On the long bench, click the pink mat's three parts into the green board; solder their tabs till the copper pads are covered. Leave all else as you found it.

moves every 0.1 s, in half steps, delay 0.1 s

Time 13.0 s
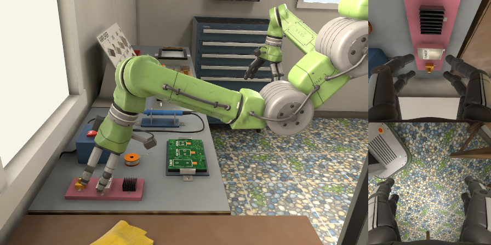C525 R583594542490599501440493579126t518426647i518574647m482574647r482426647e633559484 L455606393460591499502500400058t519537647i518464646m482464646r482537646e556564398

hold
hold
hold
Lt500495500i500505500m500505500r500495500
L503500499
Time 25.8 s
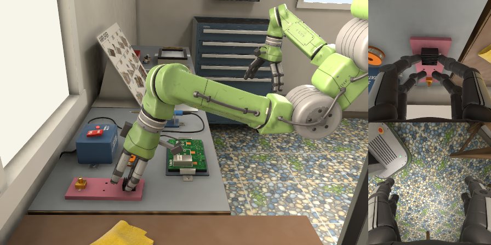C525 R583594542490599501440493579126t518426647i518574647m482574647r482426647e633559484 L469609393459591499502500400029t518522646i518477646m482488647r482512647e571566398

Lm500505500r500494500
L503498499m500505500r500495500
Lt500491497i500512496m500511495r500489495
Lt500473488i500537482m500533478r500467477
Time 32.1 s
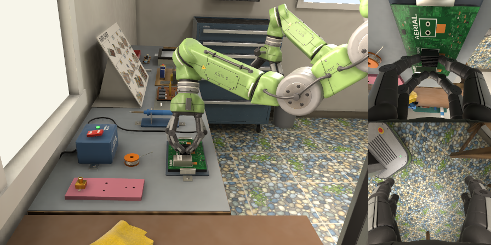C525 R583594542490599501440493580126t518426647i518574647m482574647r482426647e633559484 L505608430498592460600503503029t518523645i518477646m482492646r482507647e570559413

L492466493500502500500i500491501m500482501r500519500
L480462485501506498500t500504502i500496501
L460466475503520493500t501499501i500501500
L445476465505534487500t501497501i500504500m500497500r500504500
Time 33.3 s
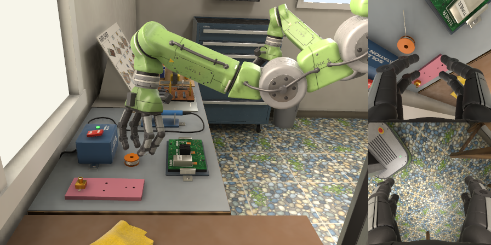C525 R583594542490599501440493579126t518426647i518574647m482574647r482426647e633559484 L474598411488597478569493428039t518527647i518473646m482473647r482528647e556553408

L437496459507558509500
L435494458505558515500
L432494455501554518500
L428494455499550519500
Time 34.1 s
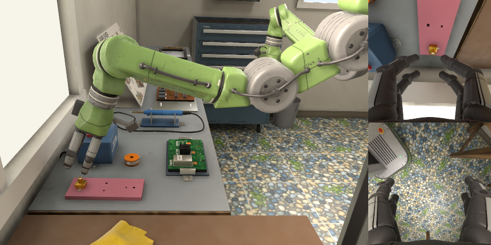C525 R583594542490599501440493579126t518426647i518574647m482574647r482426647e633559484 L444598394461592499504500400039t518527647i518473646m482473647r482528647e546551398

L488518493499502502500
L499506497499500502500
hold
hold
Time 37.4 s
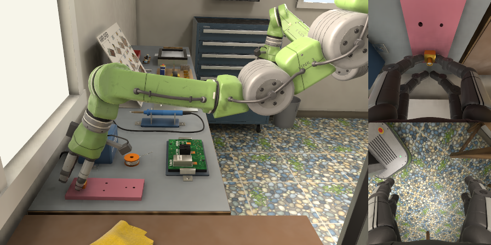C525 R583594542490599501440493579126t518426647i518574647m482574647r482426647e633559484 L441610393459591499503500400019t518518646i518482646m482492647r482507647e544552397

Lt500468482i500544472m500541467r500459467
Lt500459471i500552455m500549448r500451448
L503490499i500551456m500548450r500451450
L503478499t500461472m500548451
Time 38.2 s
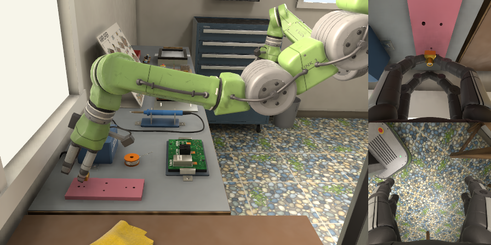C525 R583594542490599501440493579126t518426647i518574647m482574647r482426647e633559484 L443604394460592499503501400013t518514645i518486645m482496645r482504645e546552398

L581482555506464481500
L582490559505456478500
L575496559502450479500
L571498559499446480500
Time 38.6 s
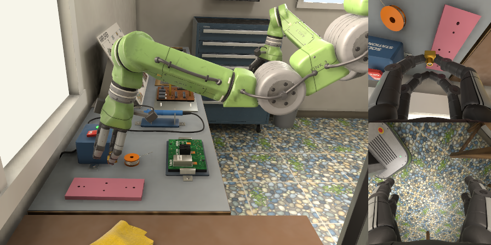C525 R583594542490599501440493579126t518426647i518574647m482574647r482426647e633559484 L459599404472596494527502404013t518514645i518486645m482496645r482504645e552554402

L568500556496444483500
L564500554492442488500
L562498556490440492500
L560498555489438495500
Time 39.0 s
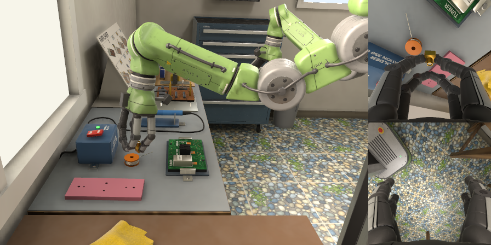C525 R583594542490599501440493579126t518426647i518574647m482574647r482426647e633559484 L474599416487598483563495422013t518514645i518486645m482496645r482504645e555554408

L558498554487438501500
L558496554485440505500
L558496554485442509500
L560498553487444512500
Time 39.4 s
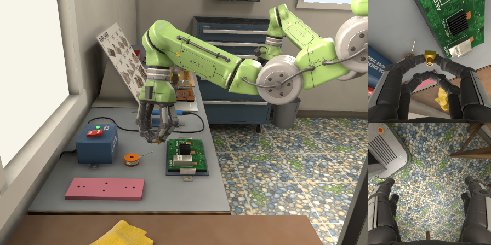C525 R583594542490599501440493579126t518426647i518574647m482574647r482426647e633559484 L486599427497595470590490458013t518514645i518486645m482496645r482504645e558553414

L560502553487448512500
L559508550488454513500
L551518540492468510500
L534528527498484506500
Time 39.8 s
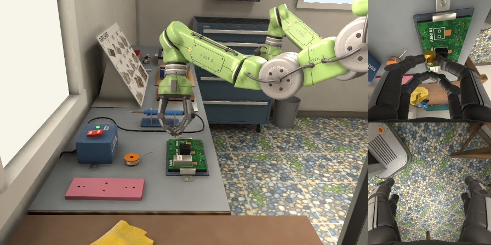C525 R583594542490599501440493579126t518426647i518574647m482574647r482426647e633559484 L499599438501592460600497496013t518514645i518486645m482496645r482504645e561552420

L518526514499494502500
L507512503
hold
L503498499502500501500
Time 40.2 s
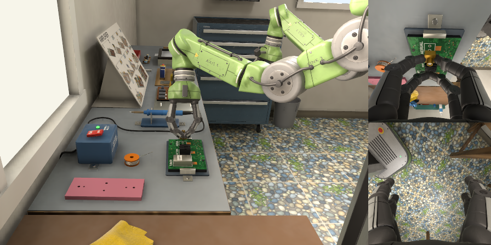C525 R583594542490599501440493579126t518426647i518574647m482574647r482426647e633559484 L504604442502591458600500504013t518514645i518486645m482496645r482504645e563555421

hold
hold
L501504498502500501500
L501508498503498503500
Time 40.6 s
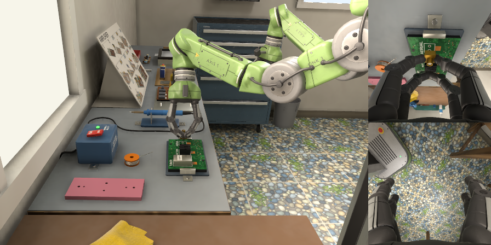C525 R583594542490599501440493579126t518426647i518574647m482574647r482426647e633559484 L504604442501591459600500504013t518514645i518486645m482496645r482504645e563555421

L501514498504498506500
L501518498
L501520498
L501522498
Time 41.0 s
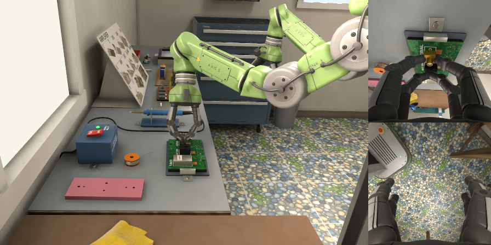C525 R583594542490599501440493579126t518426647i518574647m482574647r482426647e633559484 L504607442499592461600503505013t518514645i518486645m482496645r482504645e565558420

L501526498
L499528497
L500528496
L500530496
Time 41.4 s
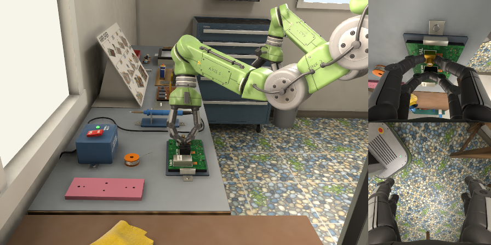C525 R584594542489599501440493579126t518426647i518574647m482574647r482426647e633559484 L504609442498592461600504505013t517514644i518486645m482496644r482504644e564559420

L500530496
hold
hold
hold
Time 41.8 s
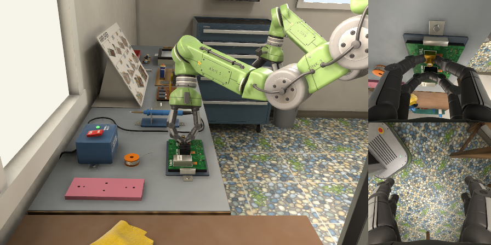C525 R584594542489599501440492579126t518426647i518574647m482574647r482426647e633559484 L504609442498592461600504505013t517514644i518486645m482496644r482504644e564559420

hold
L500528496
hold
L500526496
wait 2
L501512498t501478490i500531483m500530481r500470481
L502502501500500500500t500499500i500501500m500501500r500499500
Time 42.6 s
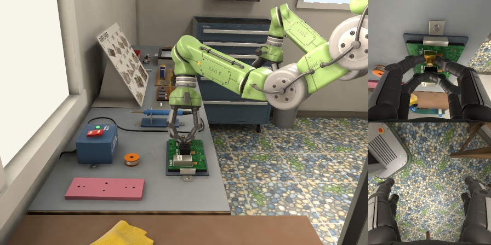C525 R584594542489599501440492579126t518426647i518574647m482574647r482426647e633559484 L504609442499592461600504505013t517514644i518486645m482496644r482504644e564559420

L502500501t500501500i500500501m500499500r500501500
Lt500501500i500499500
L503500499t500501499i500499499m500500499r500501499
L503498499t500501499i500498499m500499500r500501500
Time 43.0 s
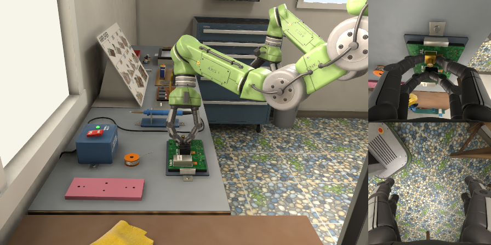C525 R583594542490599501440493580126t518426647i518574647m482574647r482426647e633559484 L504609443499592461600503505018t517517645i518483646m482493645r482506645e565559420

L501488498t501510500i500491500m500487501r500513501
L500476496t501516501i500484500m500479501r500521501
L495466491t501512502i500489501m500481501r500519501
L486462486t501504501i500495501m500488501r500512501
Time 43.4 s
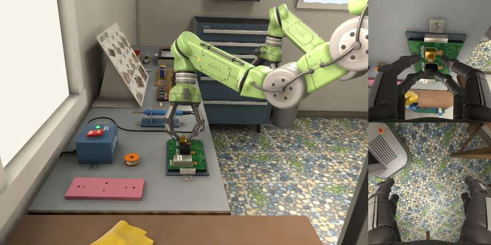C525 R583594542490599501440493580126t518426647i518574647m482574647r482426647e633559484 L503605442498592461600504505041t518530646i518472646m482479646r482521646e565558420

Re500502500 L467460480t501499501e478466502
L450462475t500498500
L447470476r500501500
L456482480m500499500r500501500
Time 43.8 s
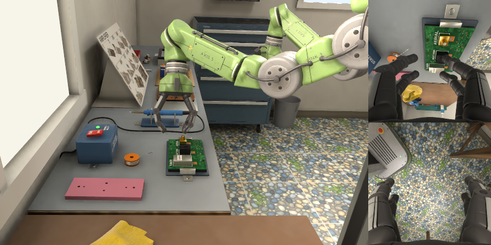C525 R583594542490599501440493579126t518426647i518574647m482574647r482426647e633559484 L495597438499592461600503505044t518530647i518470647m482471647r482529647e560552420

L477490488
hold
hold
hold
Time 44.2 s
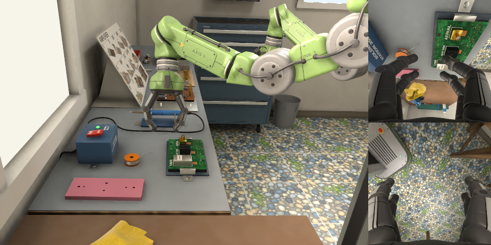C525 R583594542490599501440493579126t518426647i518574647m482574647r482426647e633559484 L491596436499592461600503505044t518530646i518470647m482470647r482530647e556550421

L503498499
R501490498e499502502 L501488498e500482500
R501472498e500472500 L501472498e500466500
R502458501e500452500 L503460499e498458499
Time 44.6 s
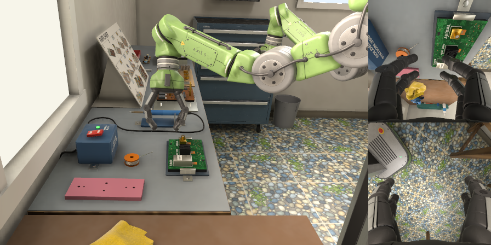C525 R583592542490599502440492579126t518426647i518574647m482574647r482426647e633559484 L491594436499592461600504505044t518530646i518470647m482470647r482530647e557549421

R503456499e500452500 L503456499e498458499
R503464499e499478502 L503462499e500462500
R501478498e500478500 L503478499
Re500486500 Le497494501
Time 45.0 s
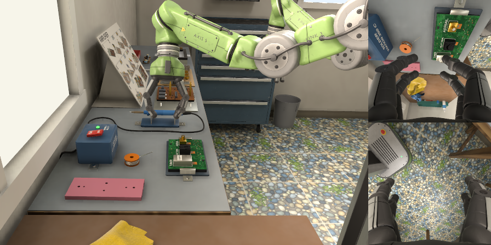C525 R583584542490599502440492579126t518426647i518574647m482574647r482426647e633551484 L491586436498592461600504505044t518530646i518470647m482470647r482530647e557540421

hold
hold
hold
R500500496 L501500498
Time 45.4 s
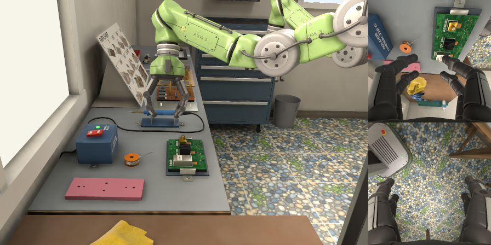C525 R583584542490599501440493579126t518426647i518574647m482574647r482426647e633549484 L491585436499592461600503505044t518530646i518470647m482470647r482530647e557539421

R477504482500498500500t500506500i500494500m500494500r500506500 L492504493501508498500
R450510469501494498500t500512500i500489500m500489500r500511500 L486510488501518492500
R429516456500480496500t500511500i500489500m500489500r500511500 L482512486502534486500
R417520449499464493500t500509499i500490499m500490499r500511499 L481512488502552479500
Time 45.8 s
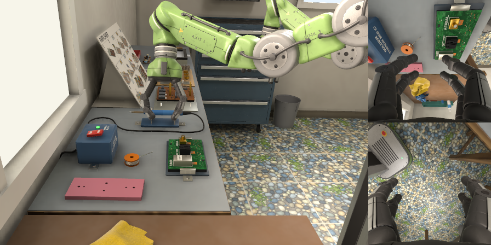C525 R576585538491600501437493577113t518435647i518565647m482565647r482435647e633550485 L489587435499592461600499496044t518530646i518470647m482470647r482530647e556540420

R417518449499450491500t500506500i500489500m500489500r500511500 L485510489504564476500
R423514451499444491500t500505500i500489500m500489500r500511500 L487508488502568473500
R429510451499440491500t500505500i500488500m500488500r500512500 L491506490502570473500
R433508453501436492500t500507500i500489500m500489500r500511500 L492506493504570474500
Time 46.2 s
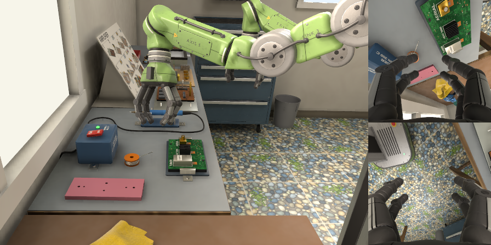C525 R558590527499600499413500549092t518444647i518552647m482552647r482448647e626550492 L485589433499593463585482451044t518530646i518470647m482470647r482530647e554539419

R438504457501434492500t500508500i500489500m500489500r500511500 L492506493504570474500
R439502458501434492500t500509500i500488500m500488500r500512500 L492506493504572476500
R442500457501434492500t500509500i500488500m500488500r500512500 L492504493504572476500
R444498458500434494500t500509500i500488500m500488500r500512500 L494504493504572476500
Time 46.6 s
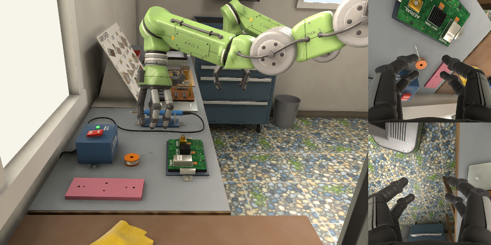C525 R545591518507600502400506503067t518454647i518538647m482538647r482463647e614547495 L483591432498594467544471415044t518530646i518470647m482470647r482530647e553538418

R445496460502434494500t500509500i500489500m500489500r500511500 L494504493505572478500
R443494459502434496500t500511500i500494500m500494500r500506500 L494504493505574478500
R446494458502434496500t500512500i500496500m500496500r500504500 L496504494504572480500
R446492458502434496500t500504499i500493498m500493498r500507498 L495504496504572480500
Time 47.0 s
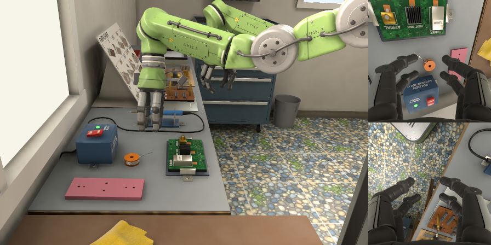C525 R532590509509599507411512456044t518467647i518527647m482527647r482474647e603544495 L481592430498596471489471405044t518530646i518470647m482470647r482530647e553537417

R443492459502434496500t500517495i500473490m500473490r500527490 L495506496503574482500
R443490459501434498500t500504500i500501500m500501500r500499500 L493502495503574482500
R441490459501434498500t500511498i500491497m500491497r500509497 L494504493503574482500
R439492458500434500500t500496502i500514504m500514504r500486504 L493504495504574484500
